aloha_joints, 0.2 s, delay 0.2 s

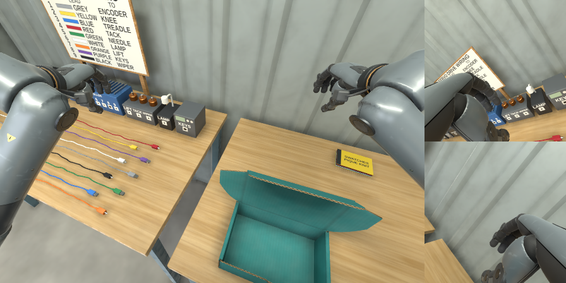R joints 14 61 -2 134 35 -75 44, 574 -288 335, 37 0 -93, 93 0 37, 41, tips 16 18 123, 26 75 125, 6 75 125, -15 75 121. L joints 16 47 0 134 29 -83 34, 570 288 333, 37 0 -93, -93 0 -37, 42, tips 16 -18 123, 26 -76 125, 6 -76 125, -15 -76 121. Torso joints 651. Base. Head 0 46. Camera 137 1 626, 69 0 -72, 0 -100 0
[0.286, 0.816, 0.004, 2.336, 0.511, -1.455, 0.590, 0.43, 0.016, -0.018, 0.123, 0.026, -0.076, 0.125, 0.006, -0.076, 0.125, -0.015, -0.076, 0.121, 0.252, 1.069, -0.039, 2.334, 0.614, -1.310, 0.768, 0.42, 0.016, 0.018, 0.123, 0.026, 0.075, 0.125, 0.006, 0.075, 0.125, -0.015, 0.075, 0.121, 0.651, 0.000, 0.000, 0.000, -0.001, 0.802]

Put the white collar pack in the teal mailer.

[0.291, 0.815, -0.004, 2.329, 0.507, -1.452, 0.591, 0.44, 0.016, -0.018, 0.123, 0.026, -0.076, 0.124, 0.006, -0.076, 0.125, -0.015, -0.076, 0.121, 0.254, 1.069, -0.042, 2.330, 0.613, -1.308, 0.767, 0.43, 0.016, 0.018, 0.123, 0.026, 0.076, 0.124, 0.006, 0.075, 0.125, -0.015, 0.075, 0.121, 0.651, 0.001, 0.000, -0.002, -0.002, 0.802]
